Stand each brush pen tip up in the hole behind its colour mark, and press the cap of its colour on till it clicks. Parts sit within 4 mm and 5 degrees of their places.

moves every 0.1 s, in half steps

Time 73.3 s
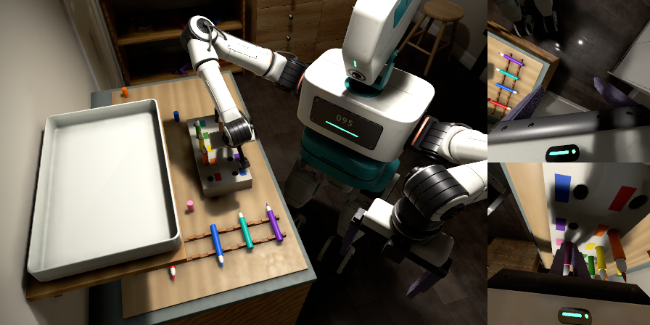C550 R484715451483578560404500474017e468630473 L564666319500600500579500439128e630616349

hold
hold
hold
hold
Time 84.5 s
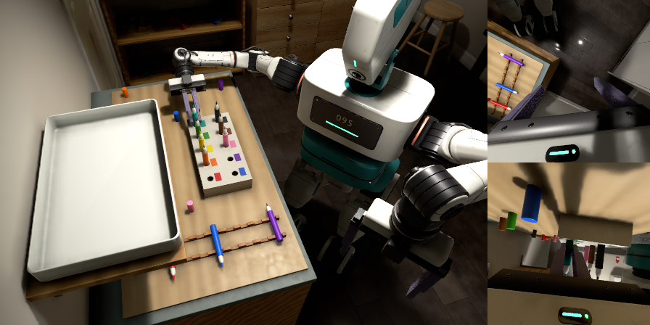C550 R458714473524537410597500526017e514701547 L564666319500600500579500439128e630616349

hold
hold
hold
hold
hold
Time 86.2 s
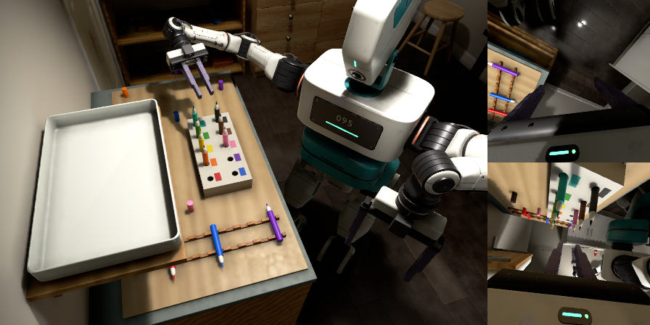C550 R472679468546538420586502550031e503686548 L574685333488598484579500439128e657626347

R559450440500472498500
R557454441500474498500
R551460445500476498500
R538470458500482498500
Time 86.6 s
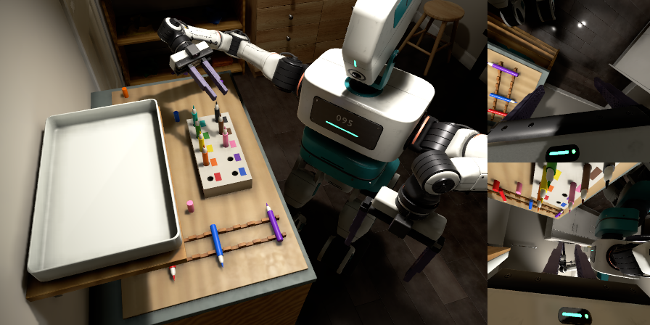C550 R482670457560538430576500565031e492681544 L574685333488598485579500439128e657626347

R526480472500488498500
R513490485
R503496494498500500500
R500500500
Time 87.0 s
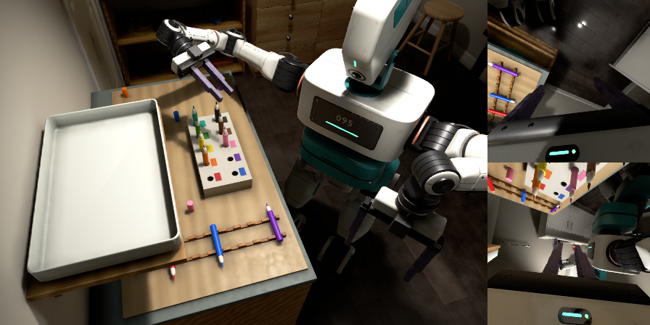C550 R487666451566538435571500571031e489678542 L574685333488598485579500439128e657626347

hold
hold
hold
B500500498
B500500491
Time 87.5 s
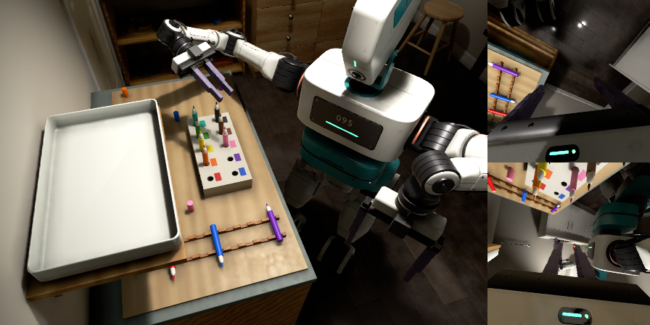C550 R487666451565537434571500571031e489679542 L574685333488598485579500439128e656626347

B500500480
L498500500 B500500469
R500500502 B500500459
L498500500 B500500450
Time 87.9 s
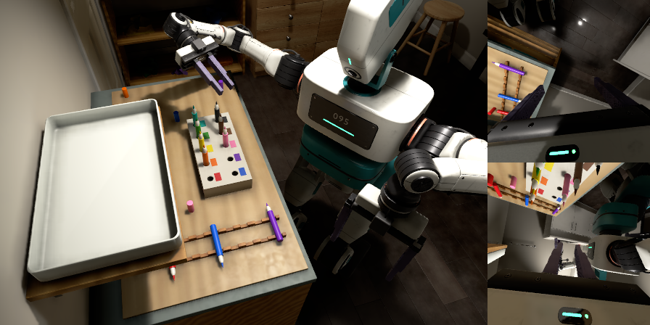C550 R487666461559537429577500564031e497679550 L563685335487598486573500432128e647626341

R500500502 L498500500498502500500 B500500442
B500500436
L500500500500500500500 B500500430
B500500426
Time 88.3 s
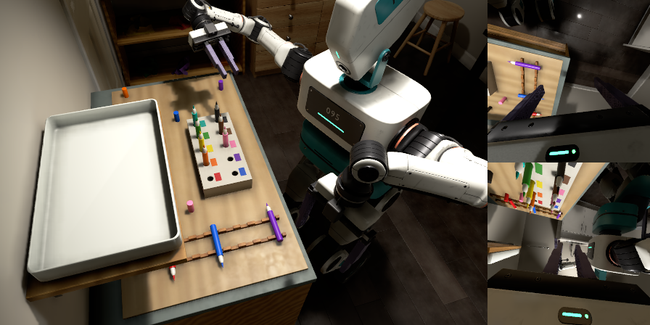C550 R491666481544537419588500548031e518679567 L541685343484598488558500419128e624626333

L500500502 B500500423
B500500422
B500500422
B500500423
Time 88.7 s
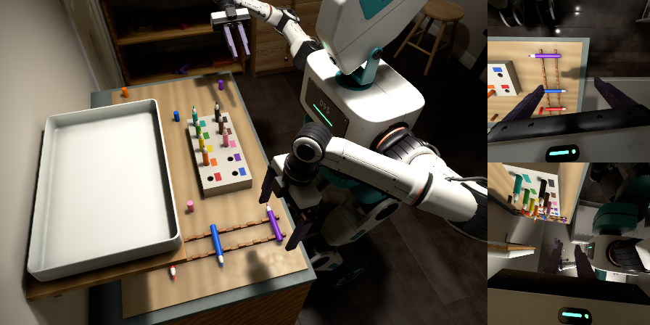C550 R500666504524537410597500526031e547679581 L516685358482598493538500407128e594626328

B500500426
B500500431
B500500438
L500500498 B500500445
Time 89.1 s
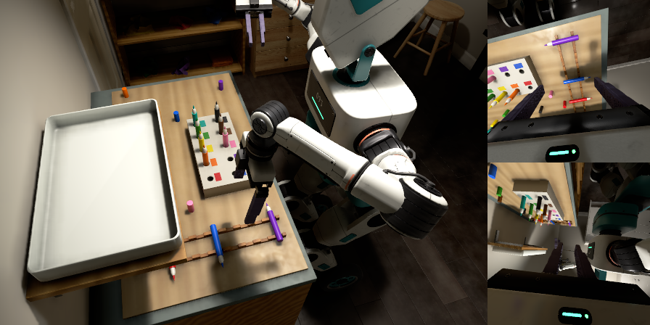C550 R513666522504537407600500505031e575679587 L497685376481598496517500402128e568626330

B500500452
B500500461
B500500471
B500500482
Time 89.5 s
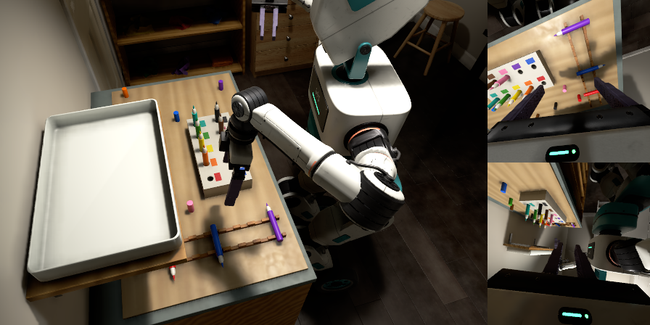C550 R522666531493537407600500492031e592679588 L489685388481598499505500400128e553626334

R498500498 L502500498
hold
hold
hold
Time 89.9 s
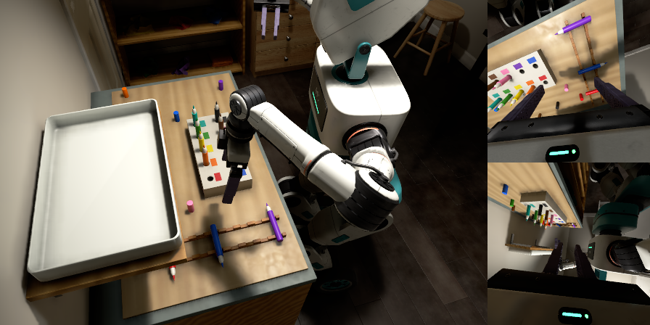C550 R522666531492537408600500491031e593679588 L488685389480598499504500400128e552626334

hold
L499510490504494500460
L496522480510486501460
L496524478516478501460
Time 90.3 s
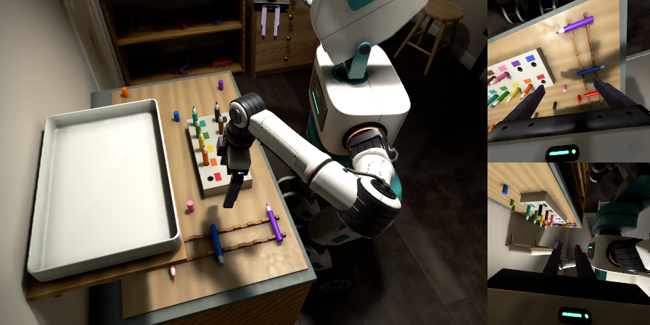C550 R523666531492537408600500491031e593679588 L488688386480598503511505401114e553628332

L496520480520472500460
L494518482522470500460
L494520482522470500460e517546470
L496520482522470498460e518546472
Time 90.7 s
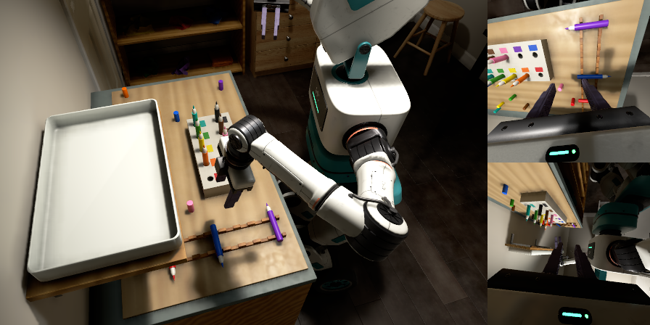C550 R523666532492537408600500491031e593678588 L486692383479597515533521408057e557637326

L497518484524470496464
L497516484524470496500
L496516482522472494500
L494518482522472494500
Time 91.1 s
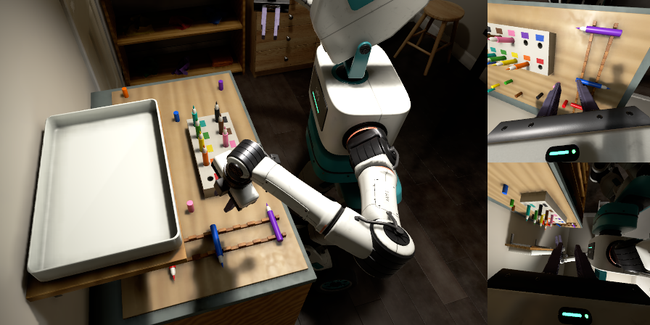C550 R523666531492537408600500491031e593678588 L486696379478594526553534422032e561645321

L495518484523472492500
L495516484523472492500
L495516484523472492500
L495518484523472490500
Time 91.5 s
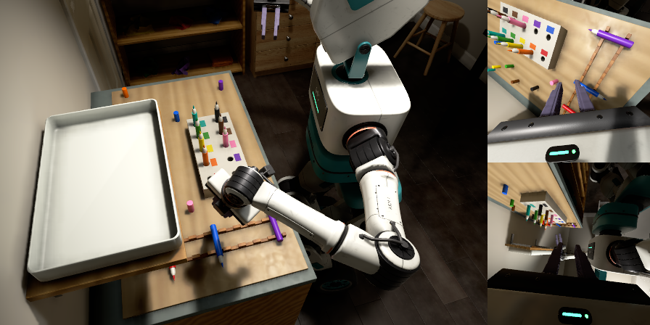C550 R523666532492537408600500491031e593678588 L484700376478590538571542443031e566652318

L494518482523472488500
L492518483523474488500
L493516485523474488500
L495516484523474486500
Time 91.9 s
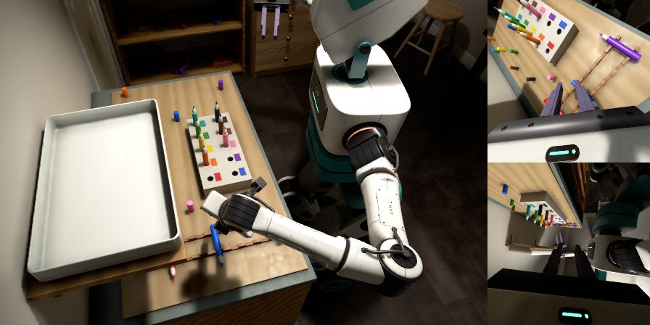C550 R523666531492537408600500491031e593678588 L483703372478585548583542463031e569657317

L492516483523476484500
L492516483523476484500
L491516485523476484500
L491516485522476482500
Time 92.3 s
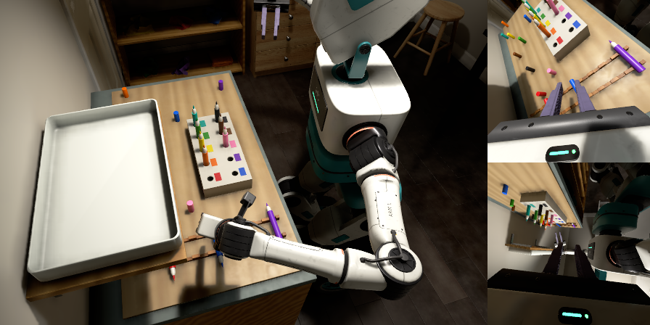C550 R523666531492537408600500491031e593678588 L481707369478578558593535487031e570660316

L490516483522476482500
L490514483522478482500e496516498
L491514485522480480500e490512501
L489516485522480480500e484504501
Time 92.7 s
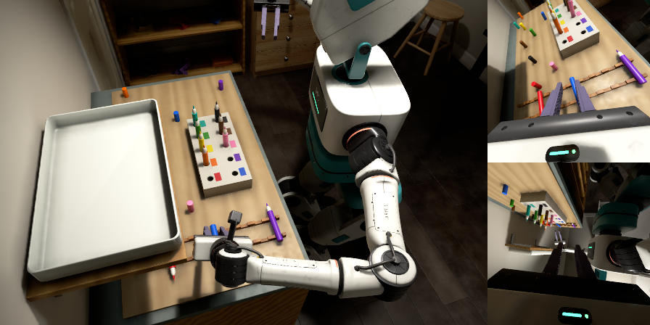C550 R523666531492537408600500491031e593679588 L479710365479570568598519510031e568662316

L484514483522480480500e486496503
L480518478522480480500e474496504
L469520473520482480500
L446522463513490487500
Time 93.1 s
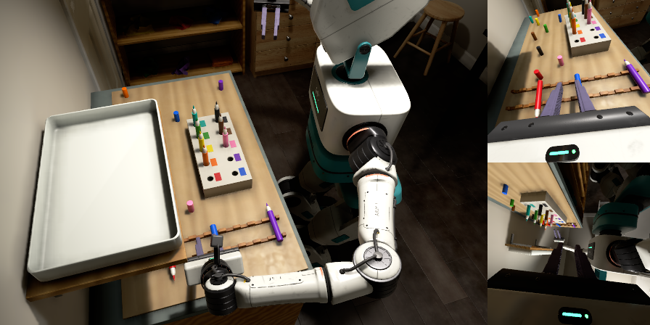C550 R523666531492537408600500491031e593678588 L473714359480562576597501525031e562661318

L422522457
L410514464
L413506474
L430504482
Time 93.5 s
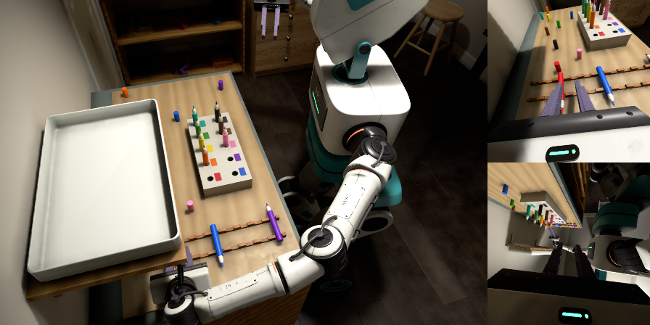C550 R522666531492537408600500491031e593678588 L456717353480561577597500525031e539662327

L451504488
L473502494
L490500499
hold
